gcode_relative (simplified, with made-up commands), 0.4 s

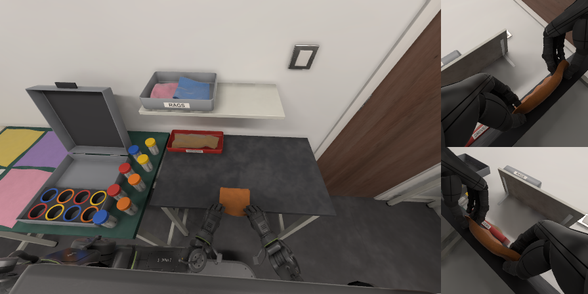R 352 -93 9, 67 37 -64, 56 31 77, 6, tips 13 29 105, 18 47 106, 3 47 105, -11 46 102, -24 47 92. L 352 11 8, 71 -28 -65, -60 24 -76, 8, tips 13 -29 105, 18 -50 105, 3 -49 105, -10 -47 102, -23 -48 92. Base. Camera 127 4 709, 63 4 -78, 6 -100 0

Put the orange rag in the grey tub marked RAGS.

T1 G91 G1 X0.0 Y0.0 Z0.0 A0.0 B0.0 C0.0 S0.0
T1 M100 (thumb) 0.5 4.4 -0.1
T1 M100 (index) 0.2 -5.6 -0.9
T1 M100 (middle) -0.2 -6.5 0.2
T1 M100 (ring) -0.1 -4.8 0.2
T1 M100 (little) -0.5 -4.5 0.1
T2 G91 G1 X0.0 Y0.0 Z0.0 A0.0 B0.0 C0.0 S0.0
T2 M100 (thumb) 0.1 -6.1 0.4
T2 M100 (index) 0.1 6.2 0.1
T2 M100 (middle) 0.3 7.1 0.4
T2 M100 (ring) -0.1 6.4 0.2
T2 M100 (little) -0.1 5.0 -0.4
